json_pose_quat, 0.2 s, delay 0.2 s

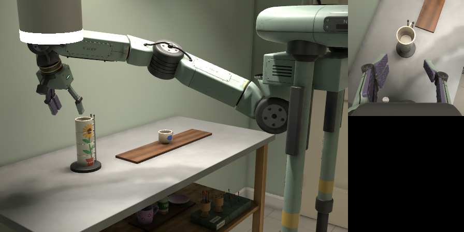R 758 336 226, 16 -44 -88, -94 -34 0, 76. Base. Camera -264 1103 495, 60 -76 -23, -78 -62 0
{"arm": {"position": [0.758, 0.336, 0.226], "rotation": [0.140, 0.795, -0.556, 0.199], "gripper": 0.076}, "base": [0.000, 0.000, 0.000]}

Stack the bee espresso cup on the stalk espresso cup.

{"done": true}
